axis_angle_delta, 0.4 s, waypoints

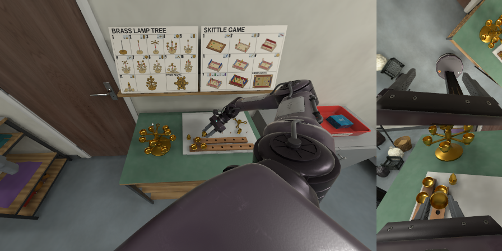R 420 -442 94, 21 71 -68, 93 -35 -8, 40. L 417 230 502, 0 0 -100, 0 -100 0, 110. Base. Head -39 50. Camera 116 -51 752, 50 -40 -77, -62 -78 0

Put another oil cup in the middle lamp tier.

right position: 1.0 6.5 7.1; rotation: -0.21 0.47 -0.86 25.4; gripper: 3.0
left position: -0.1 0.1 0.0; rotation: -0.40 -0.92 0.05 0.1
base: 0.0 0.0 0.0
